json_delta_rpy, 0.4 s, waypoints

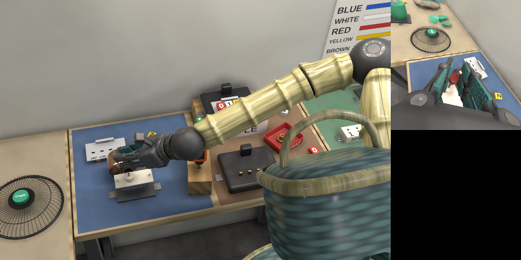R 685 193 1010, 49 66 -57, 80 -60 0, 20. Camera -138 248 1950, 66 -21 -72, -29 -96 1

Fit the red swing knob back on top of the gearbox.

{"arm": {"position": {"x": -0.3, "y": 0.7, "z": -28.1}, "rotation": {"roll": 0.1, "pitch": 0.0, "yaw": 0.0}, "grip": 0.00}}
